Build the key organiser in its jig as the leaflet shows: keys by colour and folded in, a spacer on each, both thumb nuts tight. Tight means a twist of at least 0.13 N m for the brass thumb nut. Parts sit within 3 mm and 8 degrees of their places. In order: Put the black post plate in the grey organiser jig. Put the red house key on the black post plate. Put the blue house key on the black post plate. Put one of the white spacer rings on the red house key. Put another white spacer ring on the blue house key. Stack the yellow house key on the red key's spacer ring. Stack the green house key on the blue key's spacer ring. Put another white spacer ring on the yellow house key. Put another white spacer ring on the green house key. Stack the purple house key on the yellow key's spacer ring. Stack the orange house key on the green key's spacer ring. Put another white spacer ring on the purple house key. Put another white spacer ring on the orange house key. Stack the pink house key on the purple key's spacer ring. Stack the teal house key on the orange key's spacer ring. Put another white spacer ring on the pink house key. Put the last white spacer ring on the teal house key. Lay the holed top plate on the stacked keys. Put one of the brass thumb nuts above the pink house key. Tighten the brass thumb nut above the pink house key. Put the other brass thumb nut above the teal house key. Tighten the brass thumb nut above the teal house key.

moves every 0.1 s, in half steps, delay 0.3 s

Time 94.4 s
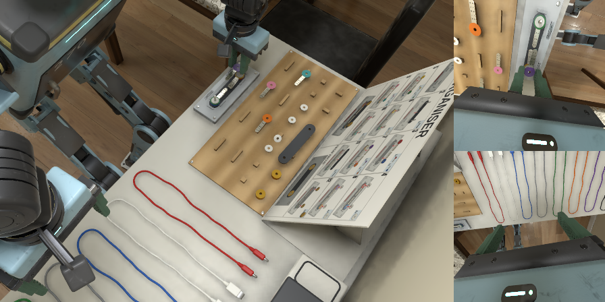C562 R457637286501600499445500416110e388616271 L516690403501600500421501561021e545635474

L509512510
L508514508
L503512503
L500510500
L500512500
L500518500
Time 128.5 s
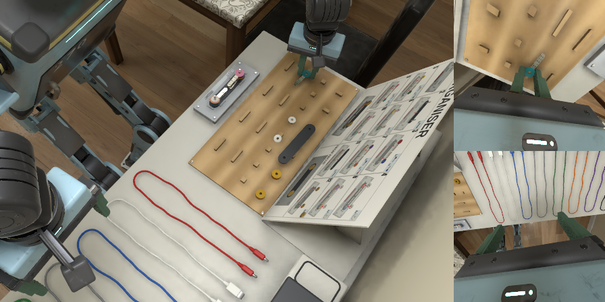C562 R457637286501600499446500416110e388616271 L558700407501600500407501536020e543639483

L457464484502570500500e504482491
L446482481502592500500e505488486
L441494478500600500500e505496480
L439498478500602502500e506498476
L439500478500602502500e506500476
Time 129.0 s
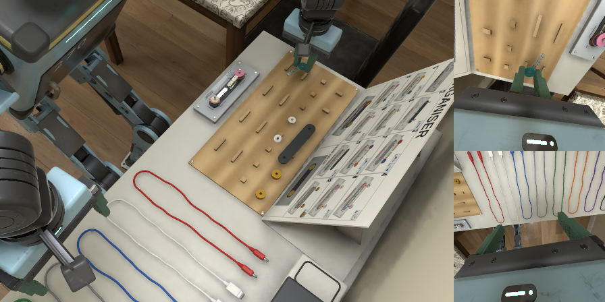C562 R457637286501600499446500416110e388616271 L550691405502600500429501570020e544635481

L439500478500600500500e506500474
L439500478500600500500e507500469
L439502478500602500500e507500463
L438500476500602502500e508500465
L438498476499600502500e504500460
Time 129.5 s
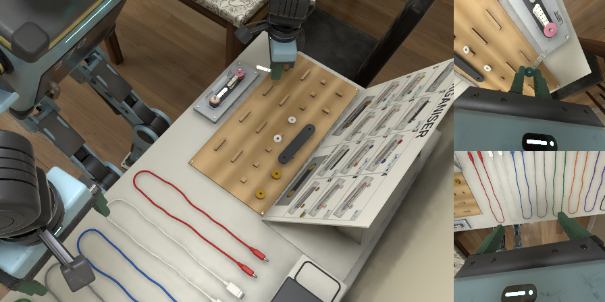C562 R457637286501600499446500416110e388616271 L534690399502600500517499599020e545635474

L441498478498600500500e504500458
L441502480500600500500e505502455
L439500478500600500500e504500451
L441498478500598500500e502498450
L452498483500580500500e500500459
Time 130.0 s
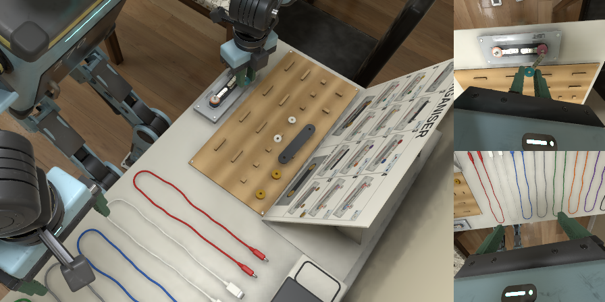C562 R457637286501600499446500416110e389617271 L517690393501600500591499542020e547635462

L466500488500556502500e498502469
L482500494499530502500e499500488
hold
hold
hold
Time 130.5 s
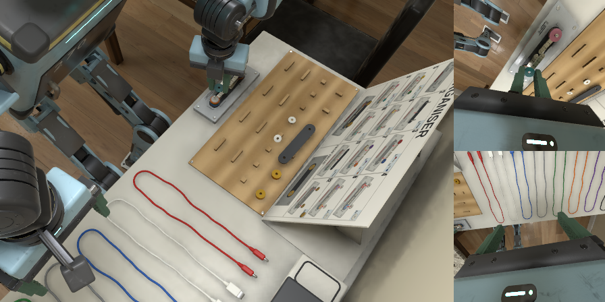C562 R457637286501600499446500416110e388616271 L504690388501600500596499471020e547635452

L498508492502498500500
L496514484502496500500
L495514487500496500500
L499510494
L500510500
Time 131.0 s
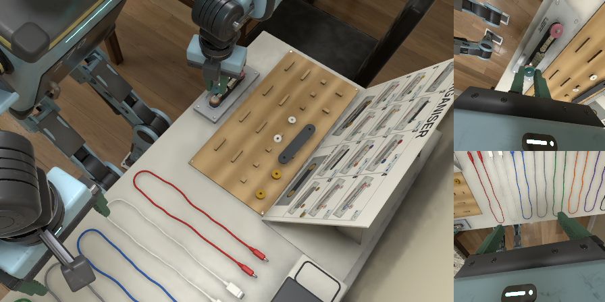C562 R457637286501600499446500416110e388616271 L504691387501600501595500470020e546635450

L500512500
L500514500
L500516500
L500514500
L500508500
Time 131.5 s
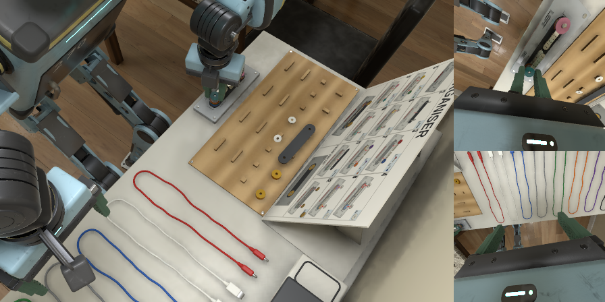C562 R457637286501600499446500416110e388616271 L503695386501600500596499472020e546637449

L500504500
hold
hold
hold
L500500500500500500510
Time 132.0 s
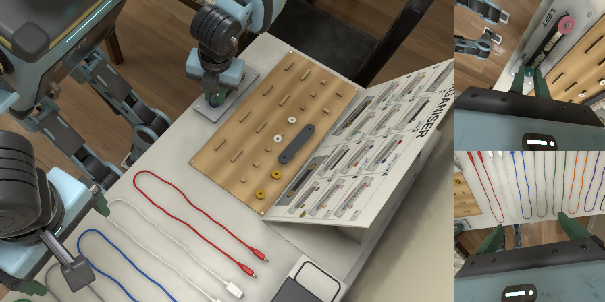C562 R457637286501600499446500416110e388616271 L503697386501600500596500472020e546639449

L500500500500500500509
hold
hold
hold
hold
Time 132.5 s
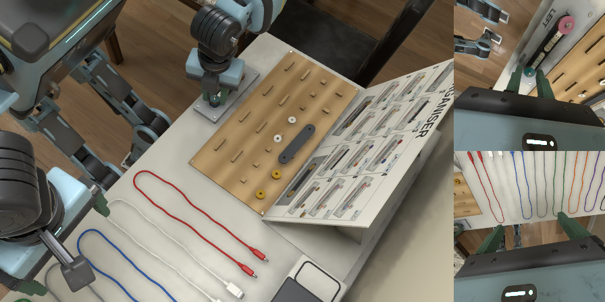C562 R457637286501600499446500416110e388616271 L503697386501600500596499471029e546639449

hold
L500498500
L500484500
L500462500
L512458497500494500496
L533470492500484500500
L558484485500470500500
L579496480500456500500
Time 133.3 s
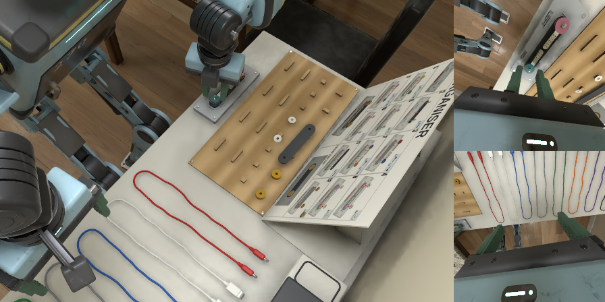C562 R457637286501600499446500416110e388616271 L504691386501600500596499473029e546635450

L595500476500450500500e500494516
L599502475500448500500
L599508475500448498500
L599524475501446498500
L587532478500454500500
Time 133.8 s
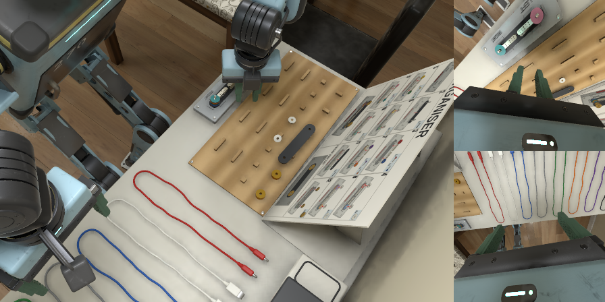C562 R457637286501600499446500416110e388616271 L526689380500600500599500513025e547634454

L566532483500464500500
L541522490500478498500
L517510494
L504502499500498498500
hold
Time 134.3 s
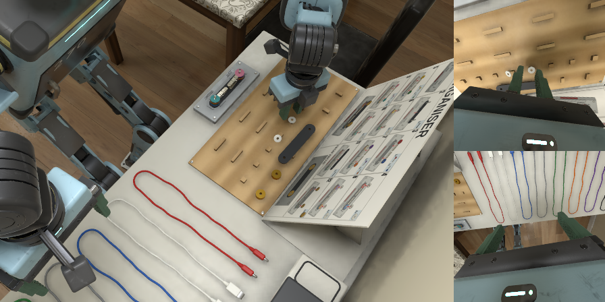C562 R457637286501600499446500416110e388616271 L546696375500600501587499549025e546638452

hold
L500508500e501496498
L500516498
L498518499
L500516500
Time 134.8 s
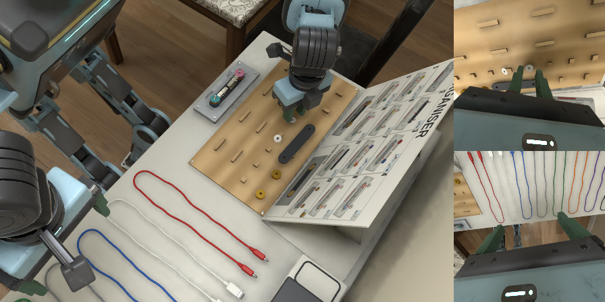C562 R457637286501600499446500416110e388616271 L547697375501600500587499549025e547638452

L500514500
L500508500
L500504500
hold
L500500500500500500486
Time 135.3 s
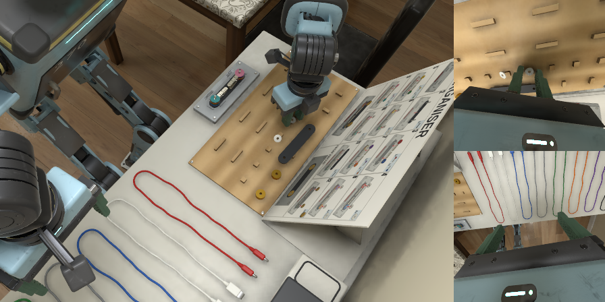C562 R457637286501600499446500416110e389616271 L547700375501600500587499549025e546640452

hold
hold
hold
hold
L500500500500500500494
hold
